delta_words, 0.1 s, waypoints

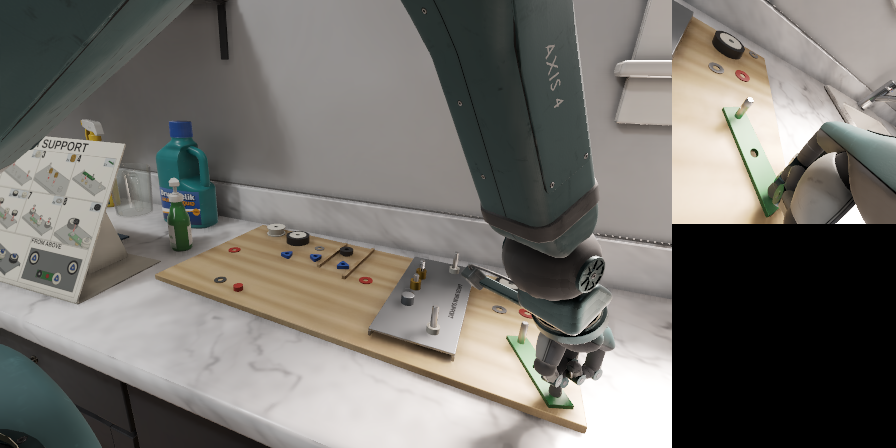R 290 336 351, 0 100 0, 91 0 42, 0, tips 21 43 80, 18 43 123, 6 44 75. Base. Camera 362, 1 34 94, 100 -3 0

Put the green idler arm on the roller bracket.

R right 21 away 21 ccw 4t500501500i499506502m500500500 B501500501
